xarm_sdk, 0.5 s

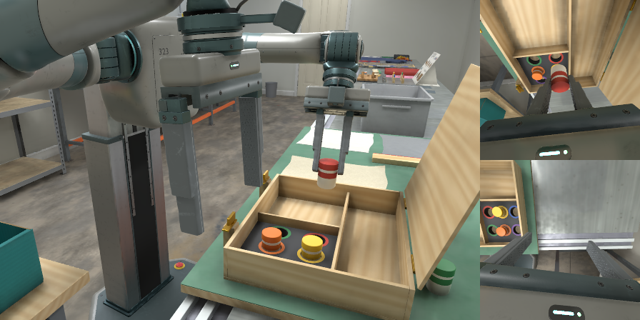R 602 -498 257, 9 0 -100, 0 -100 0, 128. L 624 -139 178, 10 -48 -87, 98 21 0, 39. Base. Camera 808 -829 447, -46 82 -35, 87 50 1
right.set_servo_cartesian([601.6, -497.7, 256.7, -179.9, -4.9, 0.2])
right.set_gripper_position(850)
left.set_servo_cartesian([624.5, -139.1, 178.4, -179.8, 29.6, 102.4])
left.set_gripper_position(257)
base.move(0.0, 0.0, 0.0)

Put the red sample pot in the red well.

right.set_servo_cartesian([601.6, -497.2, 256.9, -180.0, -4.9, 0.2])
left.set_servo_cartesian([624.4, -181.1, 84.2, -179.9, 30.0, 100.1])
left.set_gripper_position(234)
base.move(-0.1, 0.1, 0.0)
